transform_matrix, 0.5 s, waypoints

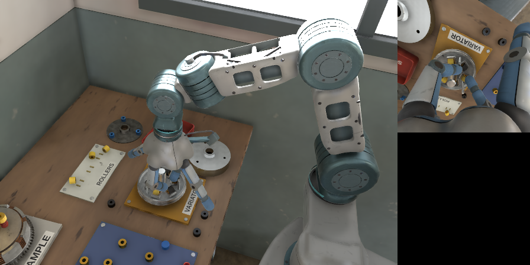R 444 -4 77, 0 0 -100, 12 99 0, 16, tips 0 -18 156, 119 0 142, 0 17 155, -119 0 142. Camera 130 449 764, 34 -64 -69, -86 -52 5
matrix: -0.993 0.119 -0.001 0.444 0.119 0.993 -0.001 -0.004 0.001 -0.001 -1.000 0.077; gripper: 0.016; thumb: 0.000 -0.018 0.156; index: 0.119 0.000 0.142; middle: 0.000 0.017 0.155; ring: -0.119 0.000 0.142

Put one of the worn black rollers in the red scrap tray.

matrix: -0.993 0.120 0.002 0.444 0.120 0.993 0.000 -0.004 -0.002 0.000 -1.000 0.055; gripper: 0.019; thumb: 0.000 -0.019 0.156; index: 0.122 0.000 0.139; middle: 0.000 0.018 0.156; ring: -0.122 0.000 0.140
